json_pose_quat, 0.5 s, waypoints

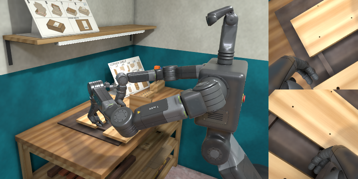R 542 -93 62, -59 10 -80, 80 -5 -60, 39, tips 15 20 124, 24 74 126, 6 74 126, -10 40 66, -21 39 59. L 549 105 93, -51 -16 -84, -86 8 51, 38, tips 15 -21 125, 24 -74 125, 6 -73 125, -10 -41 66, -21 -39 59. Base. Camera -82 1036 689, 42 -85 -34, -89 -45 3
{"right": {"position": [0.542, -0.093, 0.062], "rotation": [0.252, -0.697, -0.642, 0.193], "gripper": 0.039, "thumb": [0.015, 0.020, 0.124], "index": [0.024, 0.074, 0.126], "middle": [0.006, 0.074, 0.126], "ring": [-0.010, 0.040, 0.066], "little": [-0.021, 0.039, 0.059]}, "left": {"position": [0.549, 0.105, 0.093], "rotation": [0.249, 0.665, -0.693, -0.126], "gripper": 0.038, "thumb": [0.015, -0.021, 0.125], "index": [0.024, -0.074, 0.125], "middle": [0.006, -0.073, 0.125], "ring": [-0.010, -0.041, 0.066], "little": [-0.021, -0.039, 0.059]}, "base": [0.000, 0.000, 0.000]}

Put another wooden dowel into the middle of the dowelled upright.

{"right": {"position": [0.543, -0.092, 0.142], "rotation": [0.161, -0.719, -0.668, 0.107], "middle": [0.006, 0.074, 0.125], "ring": [-0.010, 0.041, 0.065]}, "left": {"position": [0.504, 0.134, 0.134], "rotation": [0.118, 0.507, -0.854, -0.002], "thumb": [0.015, -0.020, 0.125], "index": [0.024, -0.074, 0.126], "middle": [0.006, -0.074, 0.125], "ring": [-0.010, -0.041, 0.065]}}
